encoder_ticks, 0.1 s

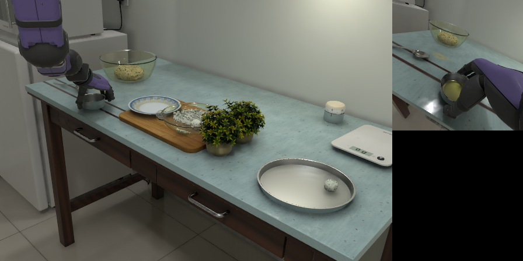R joints 31 19 56 28 -29 37, 462 -394 787, 35 -9 -93, 6 -99 12, 85, tips 15 -3 122, 21 97 121, 4 98 123, -12 98 120, -28 96 101. Torso joints 375. Base. Camera -655 322 1272, 61 -68 -42, -73 -68 3
2400,2262,2686,2368,1714,2474,85,15,-3,122,21,97,121,4,98,123,-12,98,120,-28,96,101,375,0,0,2048

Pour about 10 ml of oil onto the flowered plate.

2400,2262,2685,2368,1714,2474,71,15,8,122,21,100,120,4,86,123,-12,88,119,-27,91,103,375,0,0,2048
